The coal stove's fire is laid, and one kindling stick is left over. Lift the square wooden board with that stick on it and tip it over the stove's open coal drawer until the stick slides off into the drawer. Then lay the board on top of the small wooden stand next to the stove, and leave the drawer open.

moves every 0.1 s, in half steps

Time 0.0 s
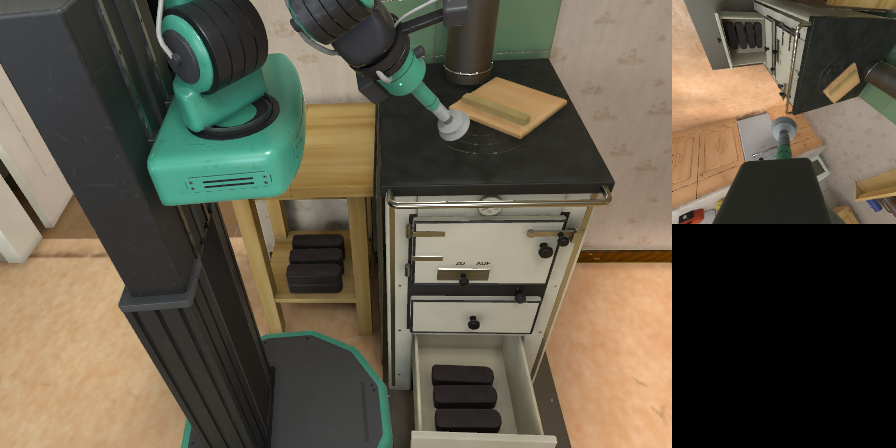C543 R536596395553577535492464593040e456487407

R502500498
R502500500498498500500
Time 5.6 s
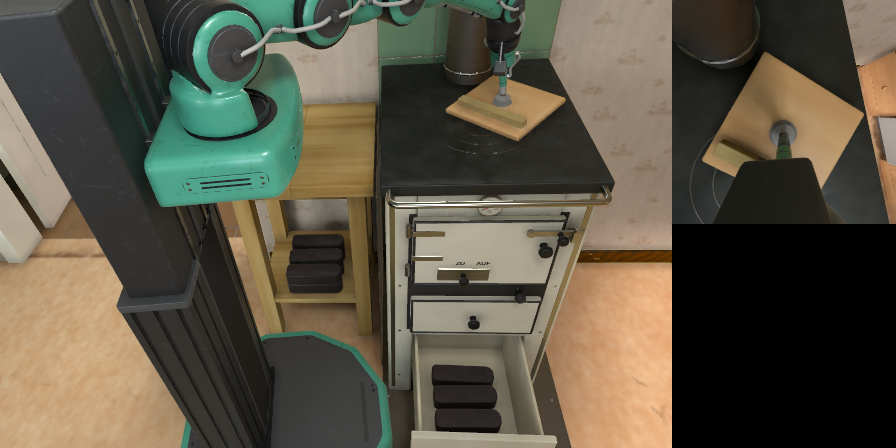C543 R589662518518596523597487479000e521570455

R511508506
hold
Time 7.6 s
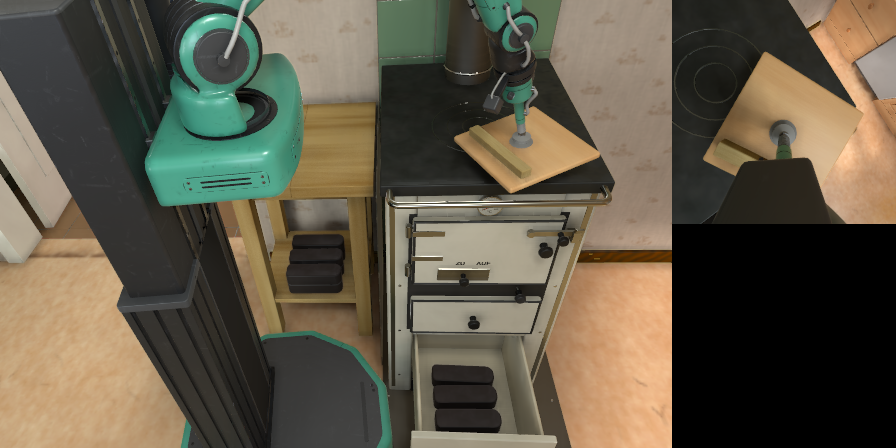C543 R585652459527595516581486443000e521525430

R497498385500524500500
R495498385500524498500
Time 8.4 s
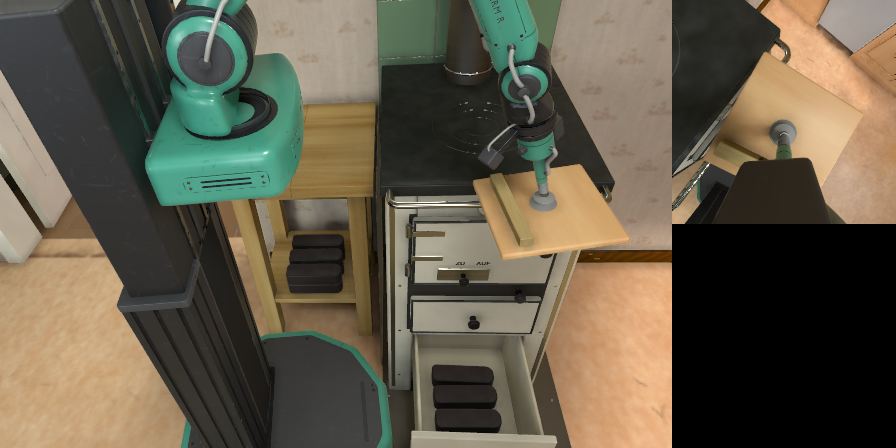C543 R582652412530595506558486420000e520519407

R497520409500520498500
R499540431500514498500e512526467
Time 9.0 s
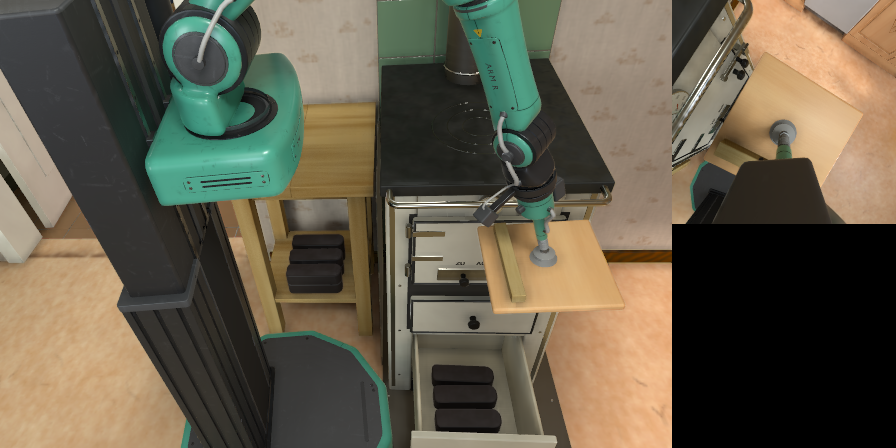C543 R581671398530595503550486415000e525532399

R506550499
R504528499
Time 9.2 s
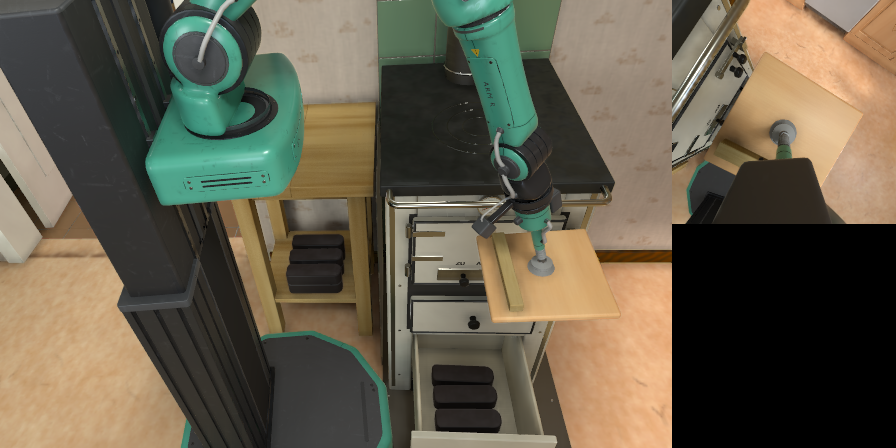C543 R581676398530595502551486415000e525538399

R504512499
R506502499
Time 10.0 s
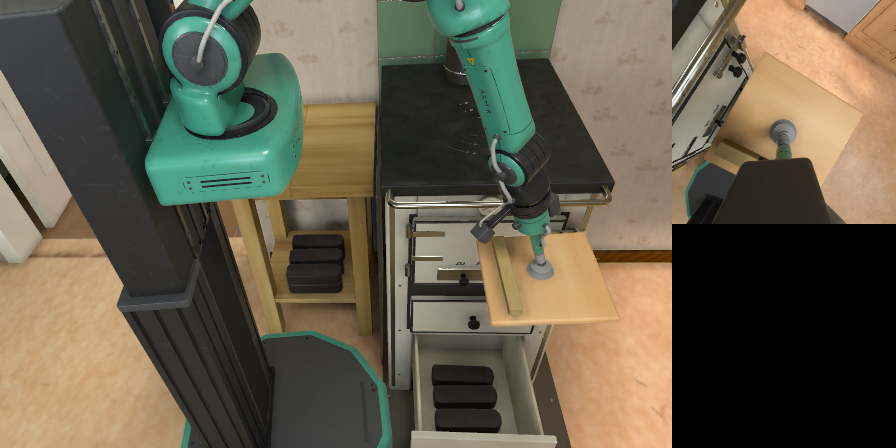C543 R581677398531595503550486415000e524541399

R504502499
R506508499e494508501
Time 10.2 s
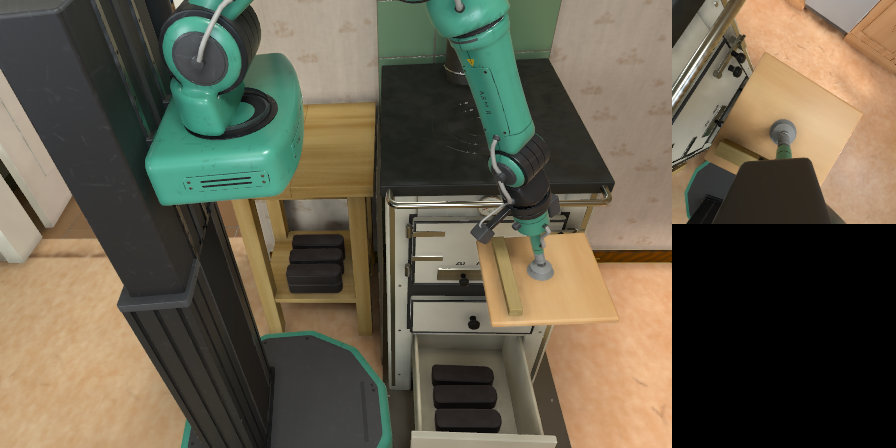C543 R581677398531595503550486415000e524541399

R504516499e496514501
R504512499e494512501
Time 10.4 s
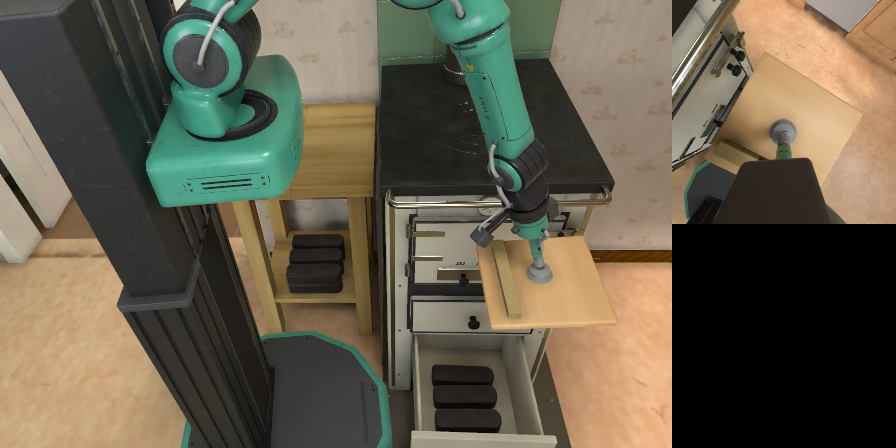C543 R581680398531595503550486415000e524543399

Re490504502
hold
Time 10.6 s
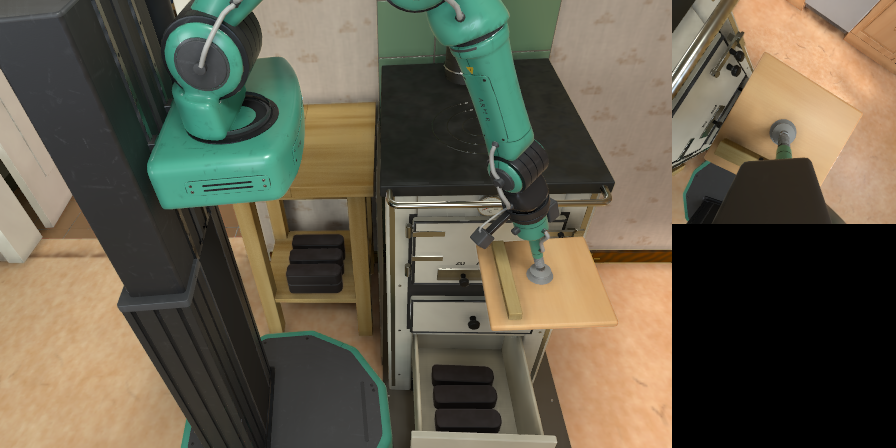C543 R581680398532595503550486415000e524544399

hold
hold
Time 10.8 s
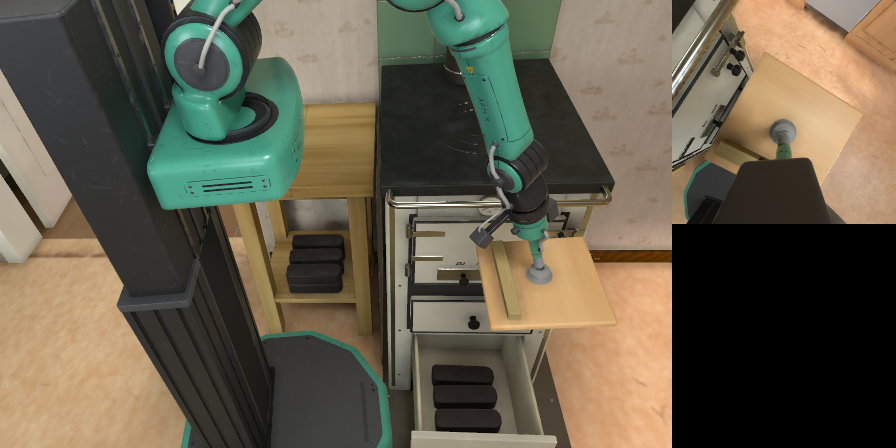C543 R581680398531595503550486415000e524544399

hold
R504500499
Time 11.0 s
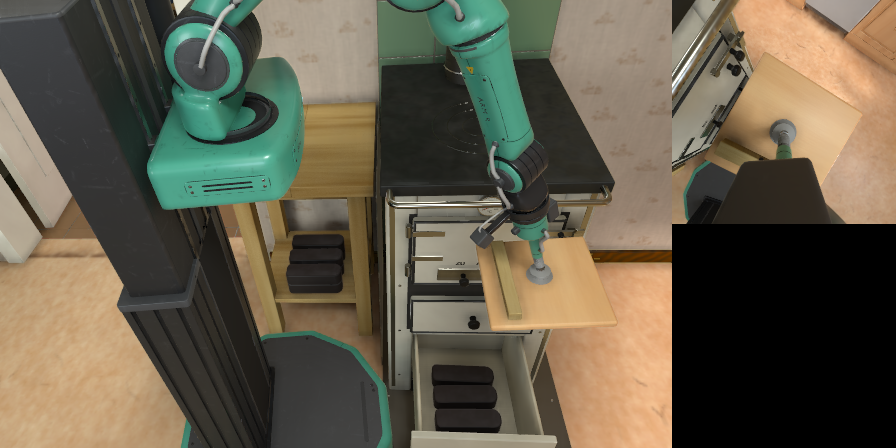C543 R581680398531595503550486415000e524544399

R504506499
R504514499e496512501
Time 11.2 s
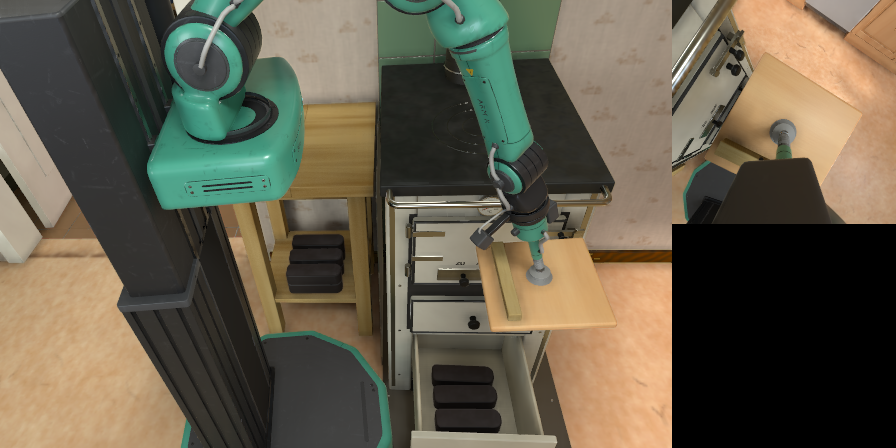C543 R581681398531595503550486415000e524544399

R504522499e496520501
R506526499e492526501
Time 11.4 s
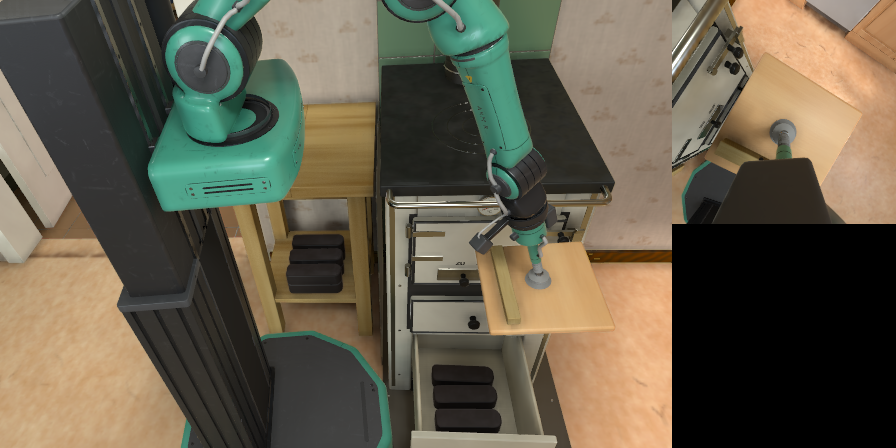C543 R581684398531595503550486415000e524547399

R504530497e492532501
R504530497e490530502
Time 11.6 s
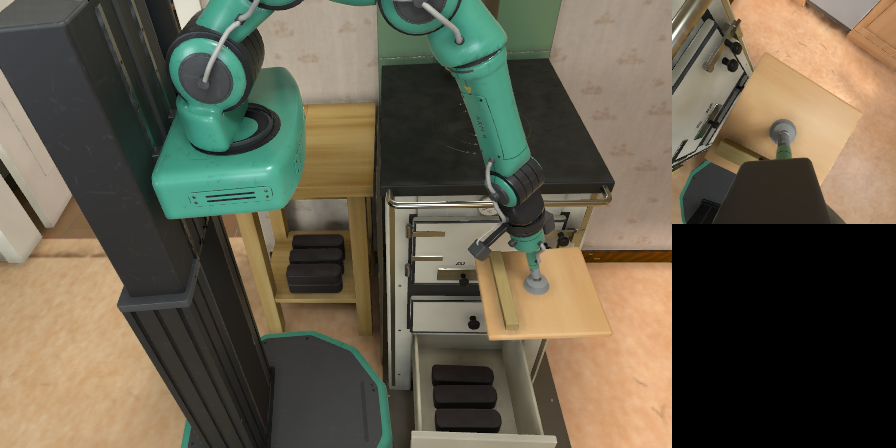C543 R581687398531595503550486415000e524550399

R504528499e492530501
R504526499e492528501
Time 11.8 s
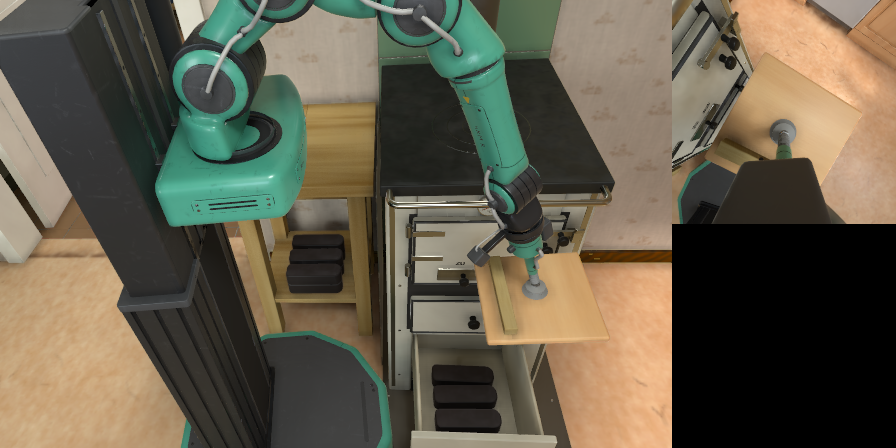C543 R581691398531595503550486415000e524554399

R504528499e492528501
R504530499e492530501
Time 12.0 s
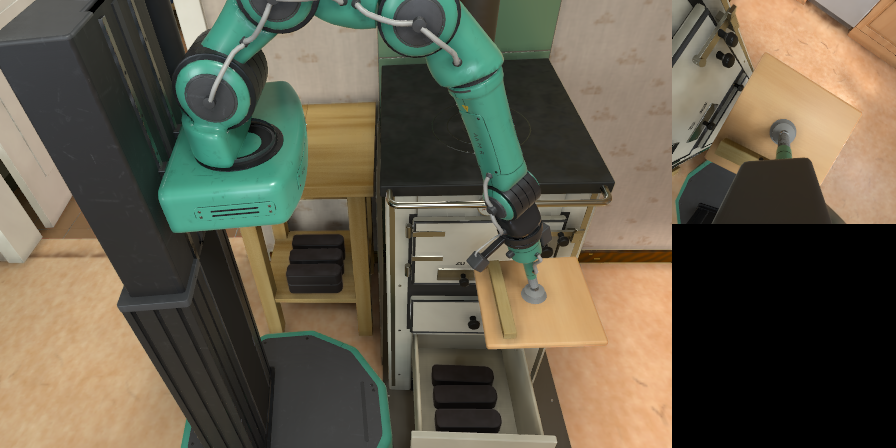C543 R581694398531595503550486415000e524557399

R504530499e492530501
R506526499e492528501
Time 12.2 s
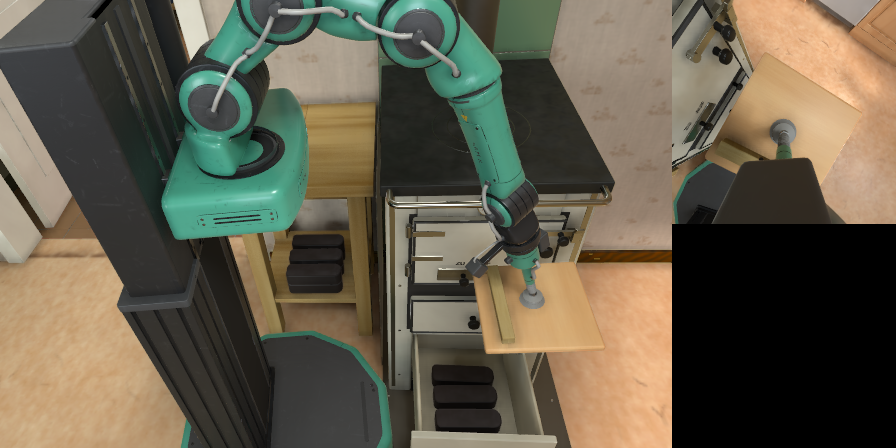C543 R581698398531595503550486415000e524561399

R504526499e492528501
R504528499e492528501
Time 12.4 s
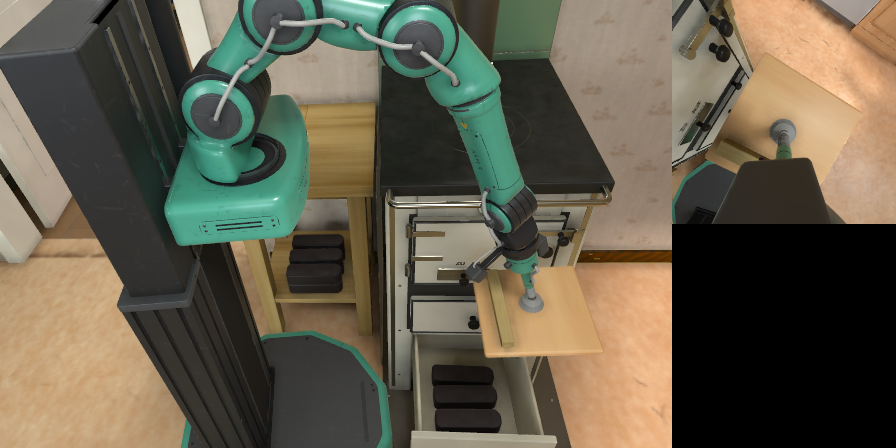C543 R581700398531595503550486415000e524564399

R504528499e492528501
R504526499e492526501
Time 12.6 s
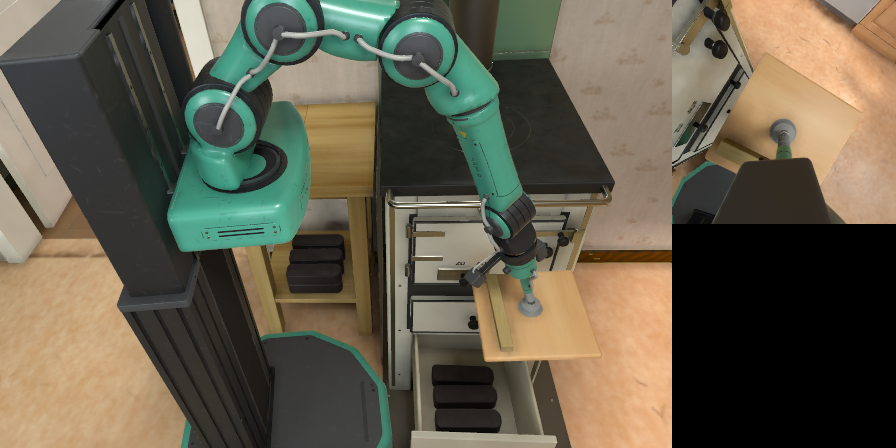C543 R581703398531595503550486415000e524567399

R502526498e492526501
R504526497e492528501
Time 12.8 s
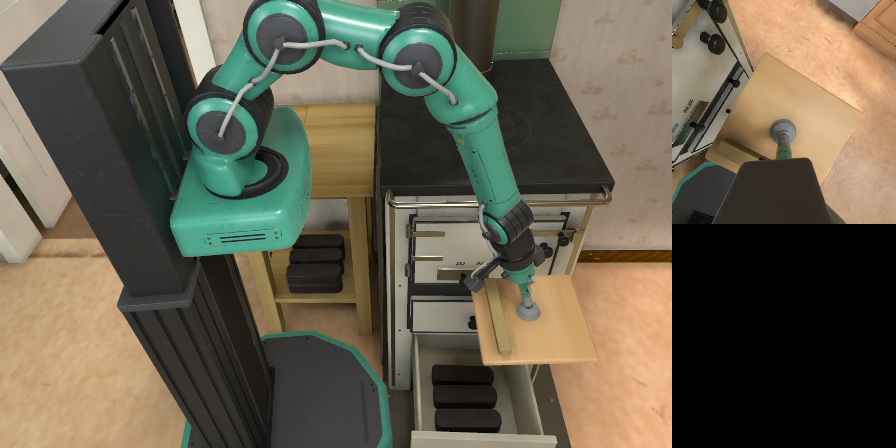C543 R581707398531595503550486415000e524570399

R506526499e494528501
R504524499e494524501
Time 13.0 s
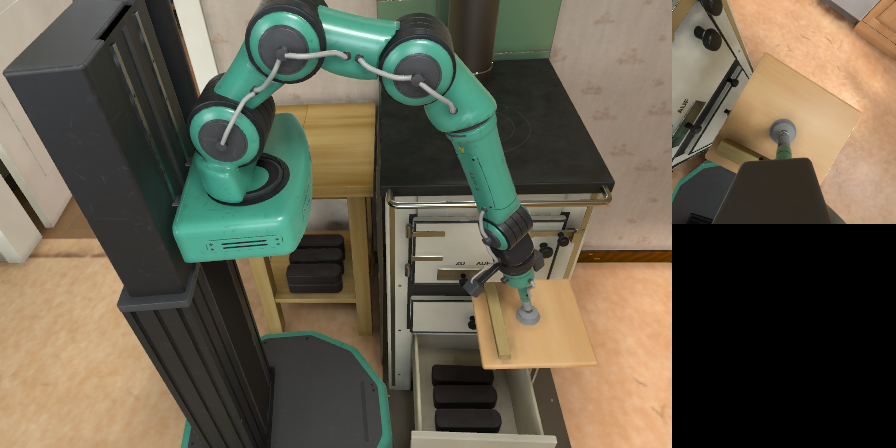C543 R581710398531595503550486415000e524573399

R502522500e492522501
R504522499e492522501
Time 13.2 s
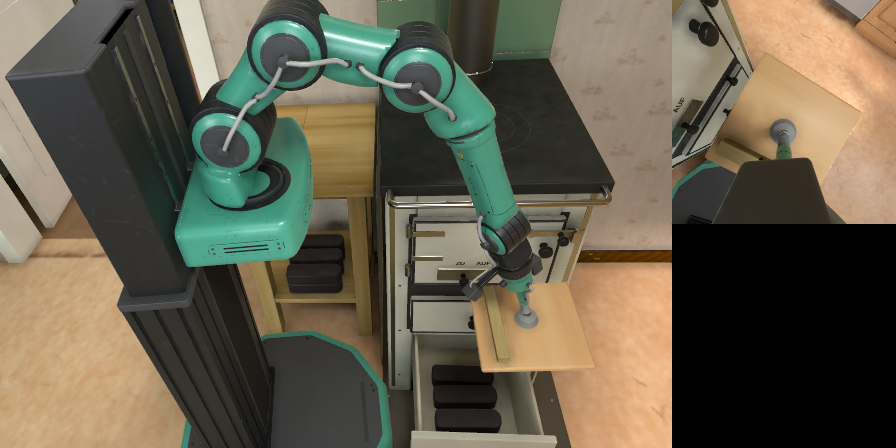C543 R581713398531595503550486415000e524576399

R504520499e492522501
R504520499e494522501
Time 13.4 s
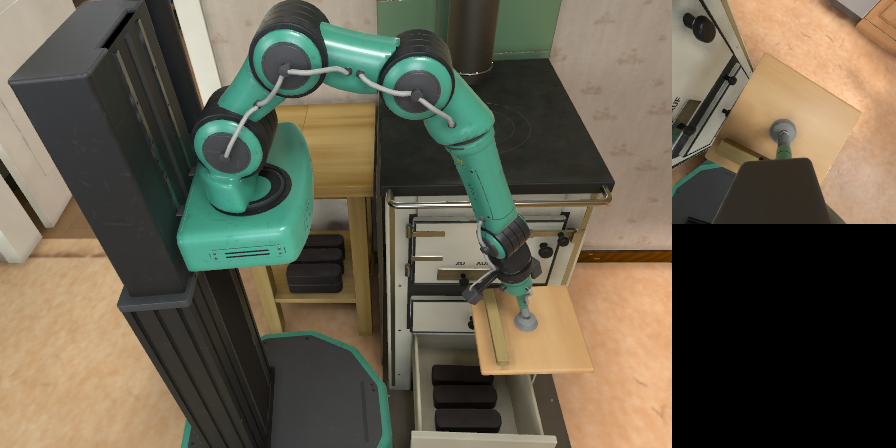C543 R581715398531595503550486415000e524578399

R504518499e492518501
R504518499e494520501
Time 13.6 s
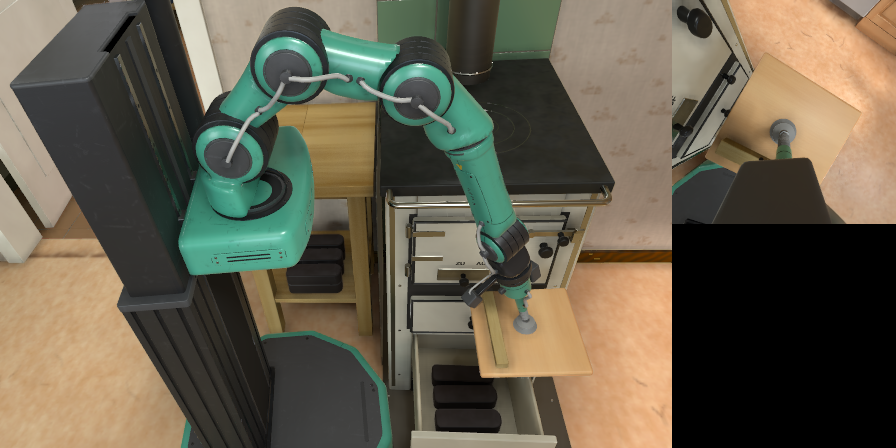C543 R581717398531595503550486415000e524581399

R504516499e492518501
R504518497e494520501
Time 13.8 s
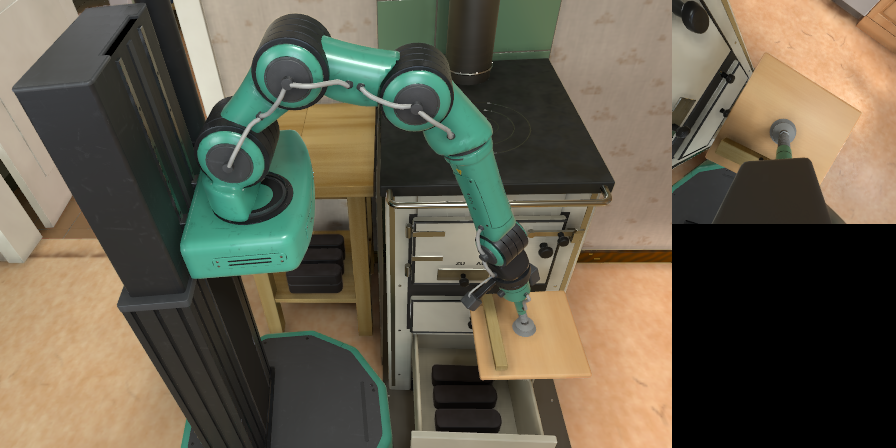C543 R581719398531595503550486415000e524583399

R504516499e494518501
R504516499e494516501
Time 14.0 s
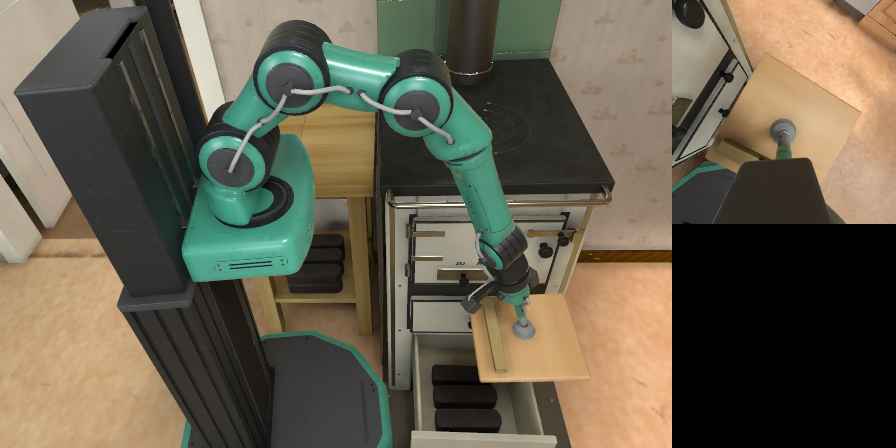C543 R581721398531595503550486415000e524585399

R504514499e492514501
R504516499e492518501
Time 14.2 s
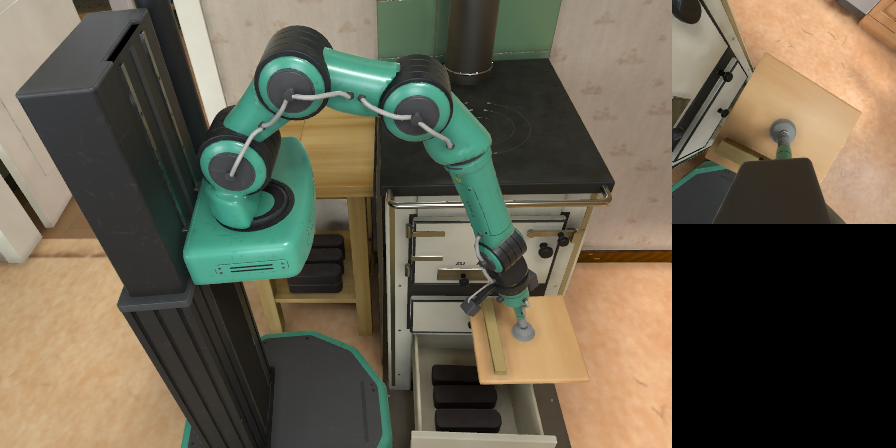C543 R581723398531595503550486415000e524587399

R504518499e492520501
R502522500e494522501
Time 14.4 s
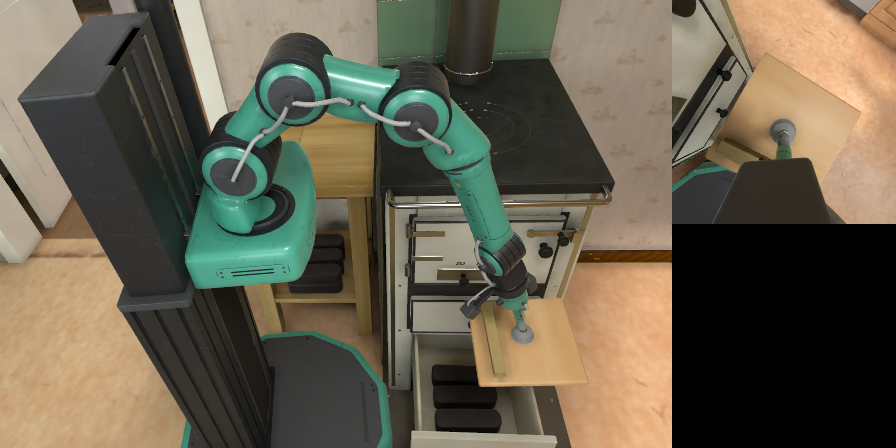C543 R581726398531595503550486415000e524589399

R504518499e494518501
R504514497e494514501
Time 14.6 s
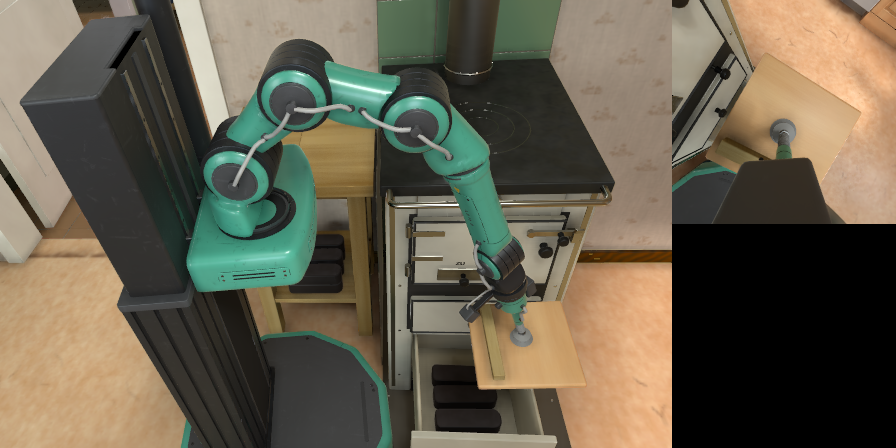C543 R581728398531595503550486415000e524591399

R504512497e492512501
R502514500e492514501
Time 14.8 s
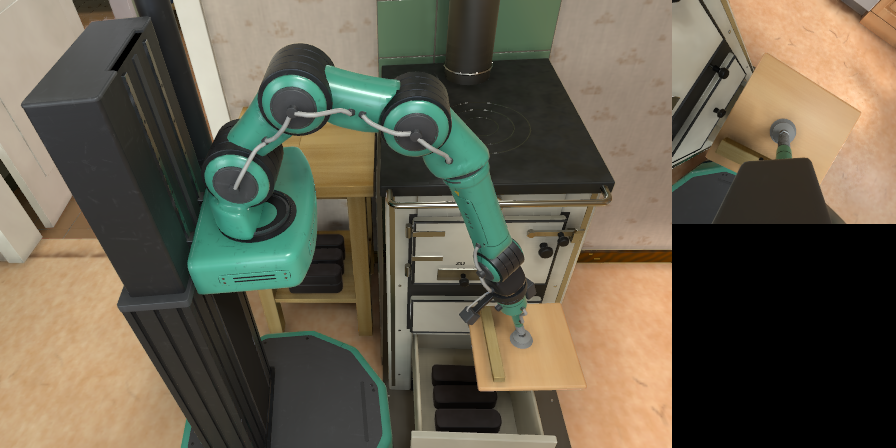C543 R581729398531595503550486415000e524593399

R502514500e492514501
R506510499e494512501
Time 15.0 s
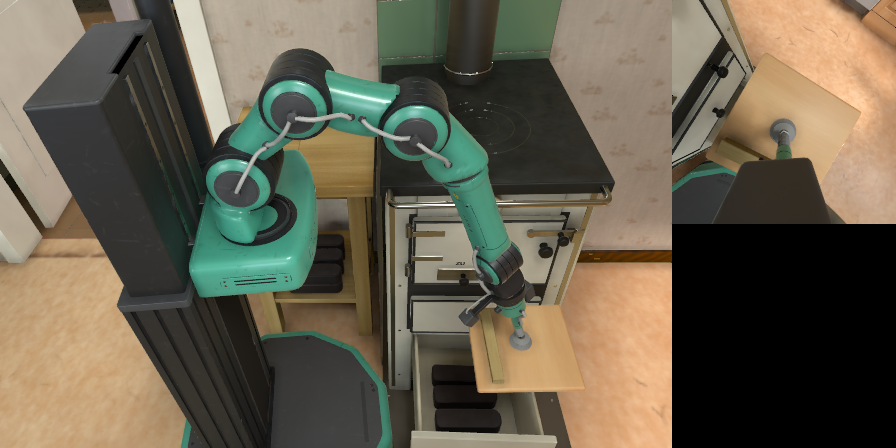C543 R581731398531595503550486415000e524594399

R504512499e494512501
R504514499e494514501
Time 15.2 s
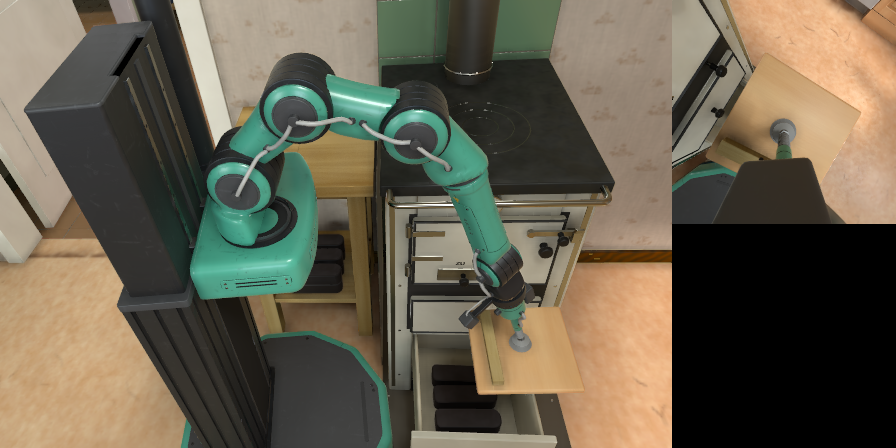C543 R581733398531595503550486415000e524596399

R502514500e494514501
R504508499e492510501
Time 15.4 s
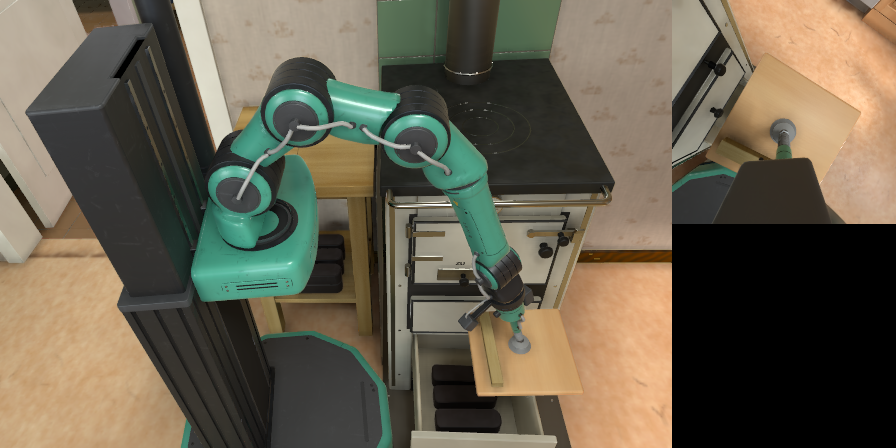C543 R581734398531595503550486415000e524598399

R504508499e492510501
R504510499e494512501
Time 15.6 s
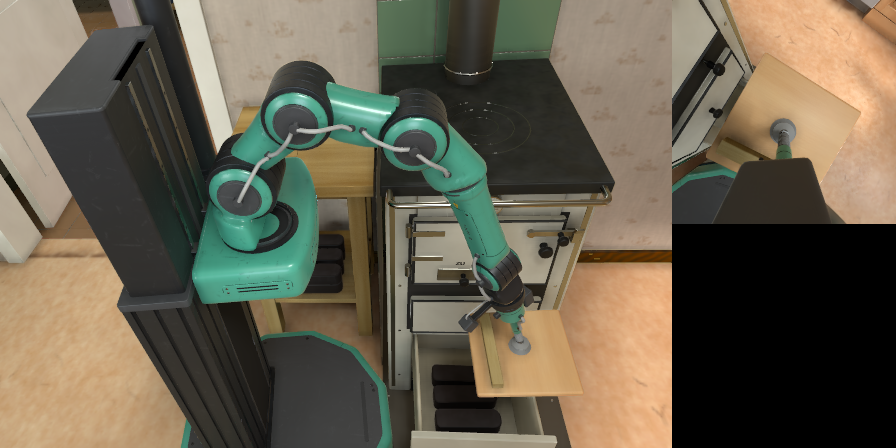C543 R581735398532595503550486415000e524599399

R502514500e494512501
R504512499e494512501
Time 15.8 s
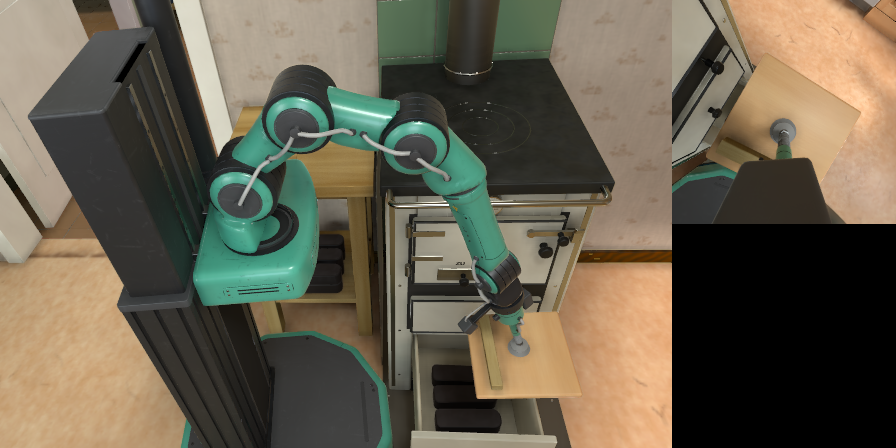C543 R581737398531595503550486415000e524600399

R504508499e494510501
R502508500e494508501
